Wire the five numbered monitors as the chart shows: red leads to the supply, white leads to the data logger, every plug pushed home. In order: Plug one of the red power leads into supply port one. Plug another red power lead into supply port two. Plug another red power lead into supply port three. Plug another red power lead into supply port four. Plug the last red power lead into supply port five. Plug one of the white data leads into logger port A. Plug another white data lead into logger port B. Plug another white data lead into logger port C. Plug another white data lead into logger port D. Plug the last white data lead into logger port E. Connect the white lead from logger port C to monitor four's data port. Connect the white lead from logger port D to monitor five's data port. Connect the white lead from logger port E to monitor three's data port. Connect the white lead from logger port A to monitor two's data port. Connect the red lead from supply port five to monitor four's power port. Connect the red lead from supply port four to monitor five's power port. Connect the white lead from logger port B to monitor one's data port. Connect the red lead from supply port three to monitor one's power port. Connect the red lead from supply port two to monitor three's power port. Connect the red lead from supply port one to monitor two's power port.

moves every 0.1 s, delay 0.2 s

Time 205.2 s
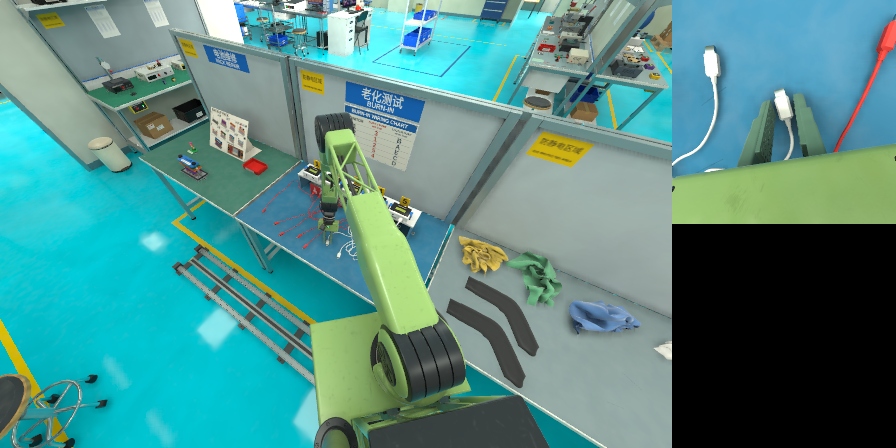C552 R488773427492587451401500516024e499605435 E490552

hold
hold
hold
hold
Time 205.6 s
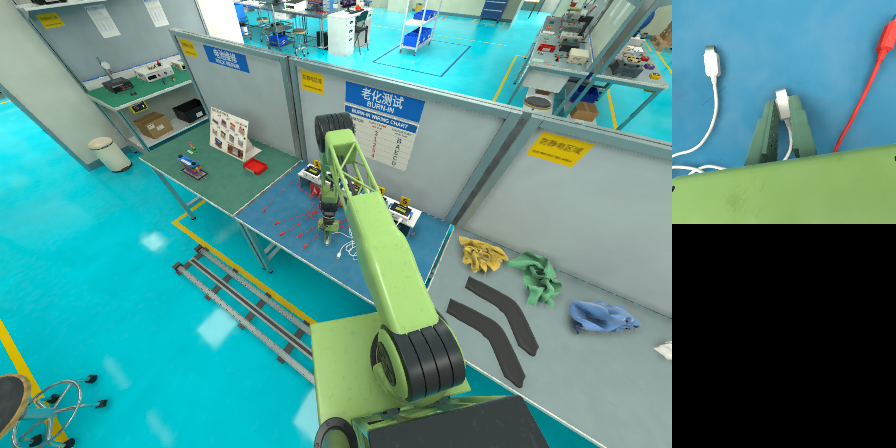C552 R488773427492587451401500516016e499605435 E490552

R500494500
R499486500500501500500
R496477501500505500500
R490470502500510500500
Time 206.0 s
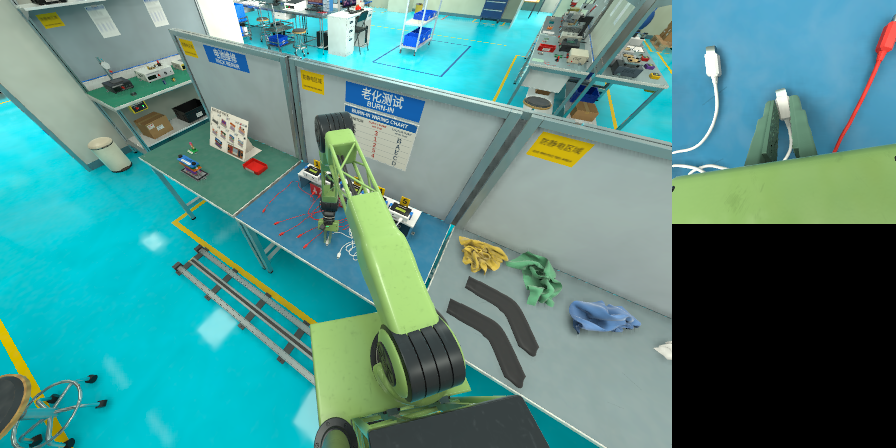C552 R488772426492587451401500516016e499604435 E490552

R483463505500516500500
R476459508499522500500
R471464514499526501500
R469473518499529501500
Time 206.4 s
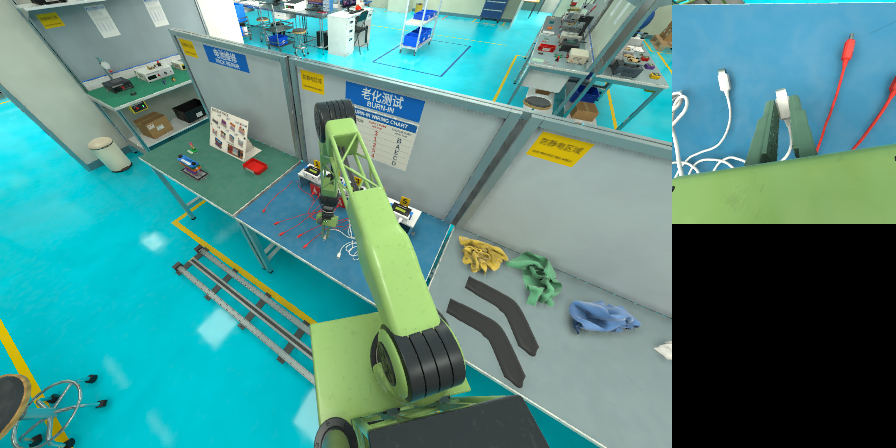C552 R484759428485587453405500531016e500592432 E490552

R468483523498530502500
R469489526498530502500
R471492530499530502500
R474492532500531502500
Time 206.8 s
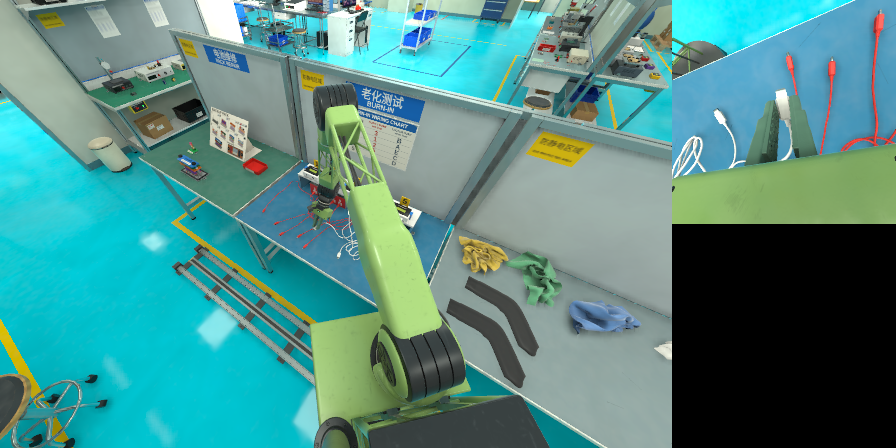C552 R470747435466586462426501567016e500581430 E490552

R478492534500531502500
R481492536500531503500
R484492537500530503500
R489493537500530502500
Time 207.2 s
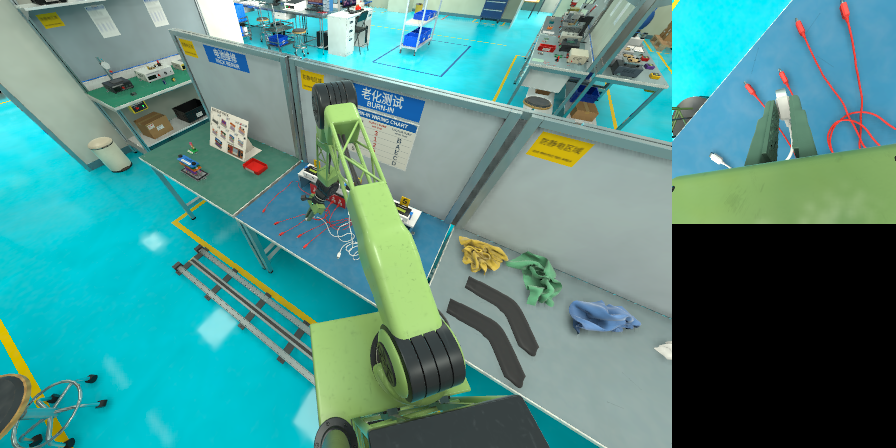C552 R459743449450584480464501593016e499579428 E490552

R493493538501531502500
R496493538501531502500
R500493537501531501500
R504493536501530501500
